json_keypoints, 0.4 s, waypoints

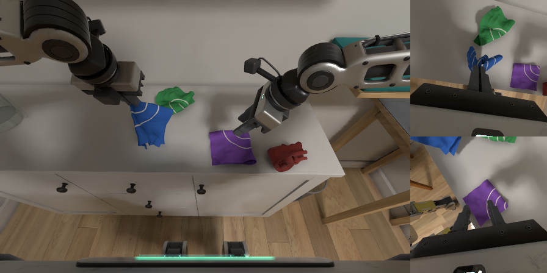R 397 -95 941, 17 44 -88, 93 -37 0, 40. L 426 178 998, 39 -2 -92, -5 -100 0, 2. Base. Head 0 54. Camera 113 0 1284, 58 0 -81, 0 -100 0
{"right": {"points": [376.7, -147.0, 1046.9, 369.1, -83.7, 940.9, 424.8, -105.7, 940.7]}, "left": {"points": [379.7, 180.6, 1108.1, 425.8, 167.4, 997.5, 426.8, 189.5, 997.5]}, "base": [0.0, 0.0, 0.000], "head": [0.000, 0.949]}

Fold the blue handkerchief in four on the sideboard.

{"right": {"points": [376.6, -146.7, 1046.7, 369.1, -83.5, 940.7, 424.8, -105.5, 940.5]}, "left": {"points": [382.1, 247.4, 1111.0, 430.3, 226.7, 1002.6, 434.3, 248.9, 1002.4]}, "base": [0.0, 0.1, 0.000]}
